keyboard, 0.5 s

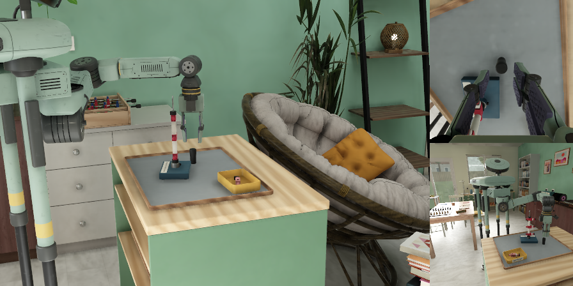R -89 511 1896, -1 100 0, 100 1 -2, 40. Base. Camera 615, -1 27 96, 100 2 0

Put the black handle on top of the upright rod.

> f13
